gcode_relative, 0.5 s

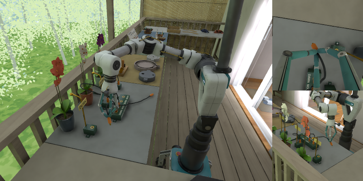R 576 199 178, 5 16 -99, 93 -37 -1, 3, tips 0 -9 198, 7 0 201, -8 0 201. Base. Camera 318 805 757, 15 -83 -54, -98 -20 4

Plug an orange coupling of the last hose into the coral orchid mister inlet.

G91 G1 X72.6 Y-5.1 Z-15.1 A-16.6 B-10.9 C21.0 S2.0
